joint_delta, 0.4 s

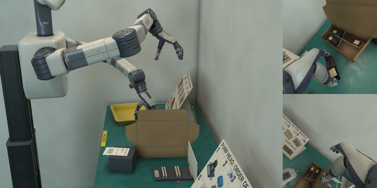R joints 105 13 -85 81 -111 87 -112, 625 23 472, 0 0 -100, 100 0 0, 96, tips 15 -12 123, 21 106 124, 4 106 125, -13 107 122, -28 104 102. L joints 71 40 -95 101 62 -55 43, 511 103 131, -28 1 -96, -85 46 25, 85, tips 15 3 124, 24 -98 126, 6 -98 125, -10 -42 56, -22 -42 51. Torso joints 816. Base. Camera 266 -1666 846, 12 94 -31, 99 -14 -2

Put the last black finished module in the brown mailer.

R500500500501500500501500t500500500 L476326506412433397755485t501482501i499510501m500510500r500500500l500500500 B500500500
